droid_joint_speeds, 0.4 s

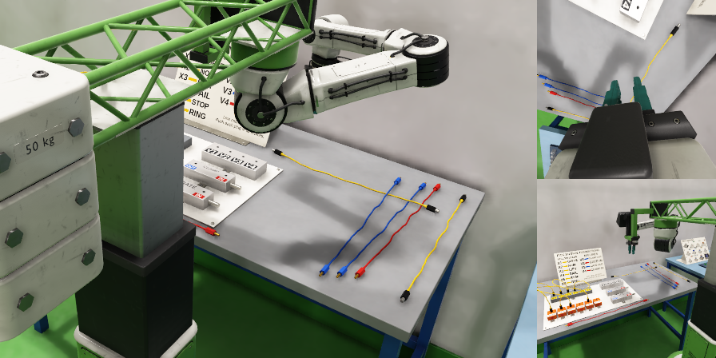R joints 58 106 -85 137 109 -78 -46, 703 36 1113, -6 8 -100, 83 55 0, 26. Torso joints 471. Base. Camera -715 -577 1813, 76 39 -53, 50 -86 8

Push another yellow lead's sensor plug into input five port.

[0.38, -0.17, -0.40, -0.02, -0.72, -0.03, -1.13, 0.73, 0.002, 0.000, 0.000, 0.000]
